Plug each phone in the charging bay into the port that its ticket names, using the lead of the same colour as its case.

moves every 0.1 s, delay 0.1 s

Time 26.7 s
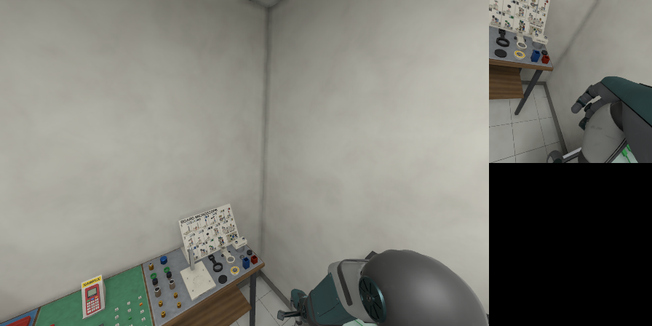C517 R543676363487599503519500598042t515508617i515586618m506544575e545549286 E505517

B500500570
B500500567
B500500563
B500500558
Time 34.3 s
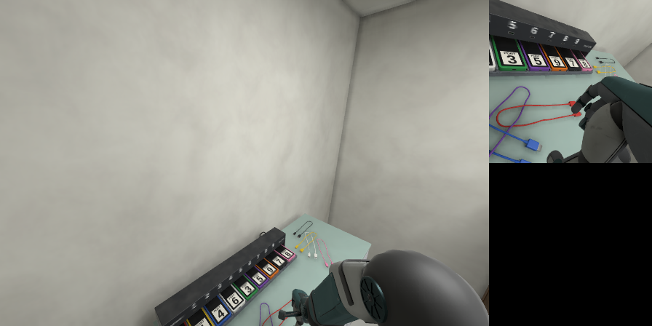C517 R544676363487599503520500598042t515508617i515586618m506544575e548549286 E505517

B500500453
B500500458
B500500462
B500500467
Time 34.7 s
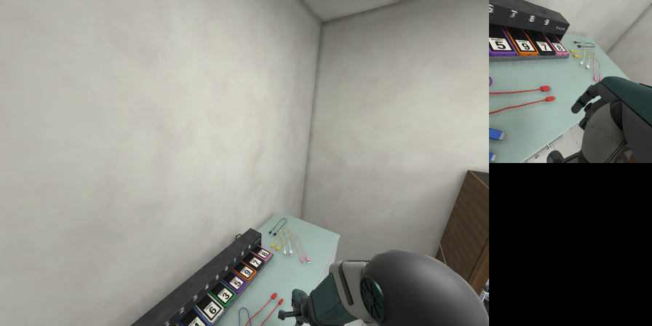C517 R544676363487599503520500598042t515508617i515586618m506544575e547549286 E505517

R500500500 B500500472
B500500478
R499500500 B500500483
B500500488
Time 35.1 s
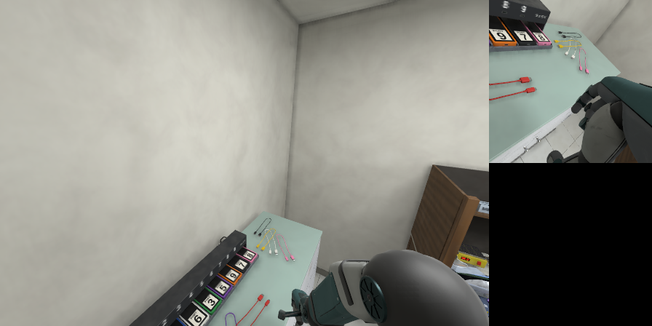C517 R543676363487599503520500598042t515508617i515586618m506544575e547549286 E505517

B500500493
hold
hold
hold
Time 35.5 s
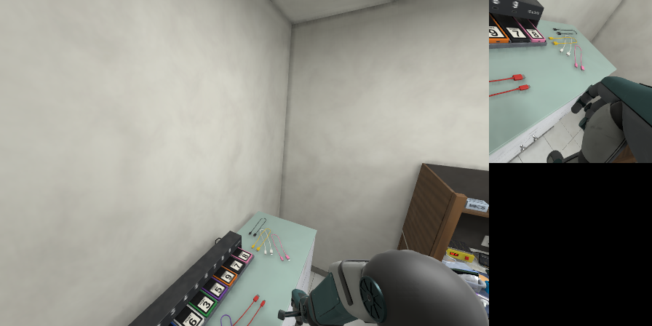C517 R543676363487599503520500598042t515508617i515586618m506544575e547549286 E505517

E506504
E527518
E559540
E593564
E621583
